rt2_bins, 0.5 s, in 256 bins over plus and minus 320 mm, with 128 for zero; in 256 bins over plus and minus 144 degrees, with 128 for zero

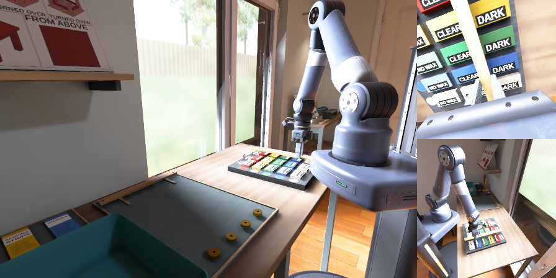R 72 -314 70, 0 0 -100, -71 -71 -1, 23. Base. Camera 603 598 395, -12 -96 -24, -99 13 -1

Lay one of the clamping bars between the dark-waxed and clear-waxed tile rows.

0 128 128 126 128 128 128 222 128 128 128
